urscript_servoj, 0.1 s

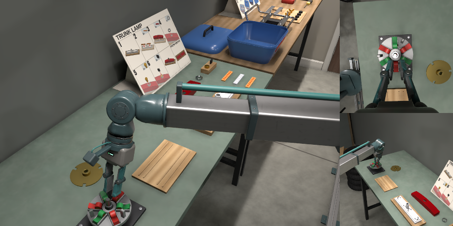R joints -8 91 183 166 19 -82 -66, 875 185 105, 10 34 -93, 95 -30 -1, 16. Torso joints 657. Base. Camera 607 626 721, 20 -78 -60, -97 -25 0
servoj([-0.1327, 1.5842, 0.183, 0.166, 0.3345, -1.4372, -1.1554])
rq_move(212)
set_torso([0.657])
set_base([0.000, 0.000, 0.0000])

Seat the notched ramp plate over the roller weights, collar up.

servoj([-0.1198, 1.5960, 0.199, 0.183, 0.2688, -1.4791, -1.1570])
set_base([0.000, 0.000, -0.0001])
